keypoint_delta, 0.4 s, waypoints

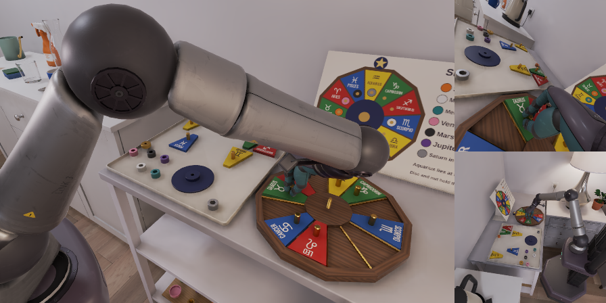R 139 415 473, -10 99 12, -21 -14 97, 3, tips 15 35 124, 23 50 126, 7 56 125, -10 42 60, -22 40 55. Base. Camera 462, -1 55 84, 100 3 0

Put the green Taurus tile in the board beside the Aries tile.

R491502506513501494514504486t501505499i500503500m499496499r500499499l500500500 B500500500
